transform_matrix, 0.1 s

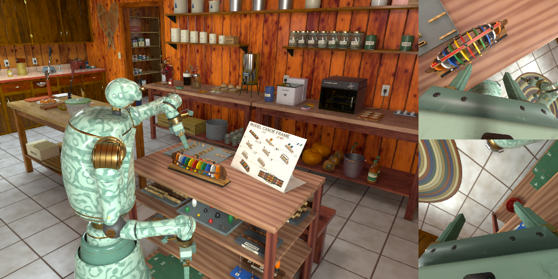R 372 -296 617, 0 0 -100, 0 100 0, 110. L 414 104 1027, 36 -1 -93, 0 -100 1, 70. Base. Camera 307 -1350 1569, 15 93 -34, 99 -15 0
right matrix: -1.000 0.000 -0.001 0.372 0.000 1.000 -0.001 -0.296 0.001 -0.001 -1.000 0.617; gripper: 0.110
left matrix: 0.933 0.003 0.359 0.414 0.005 -1.000 -0.006 0.104 0.359 0.007 -0.933 1.027; gripper: 0.070
base: 0.000 0.000 0.000

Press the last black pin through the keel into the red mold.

done
